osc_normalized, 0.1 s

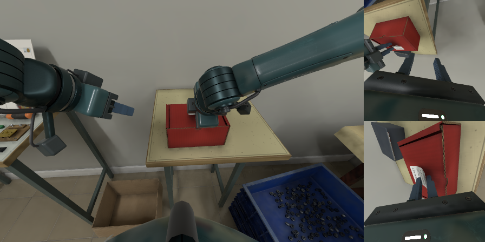R 474 -53 117, 64 6 -76, -76 -6 -65, 13. L 396 153 194, 65 -27 -71, 40 92 1, 50. Base. Head 0 41. Camera 113 0 400, 75 0 -66, 0 -100 0

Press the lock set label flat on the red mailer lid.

[-0.012, 0.000, 0.012, 0.000, 0.000, 0.000, 0.76, 0.000, 0.000, 0.000, 0.000, 0.000, 0.000, 0.09, 0.000, 0.000, 0.000, 0.000, 0.000]
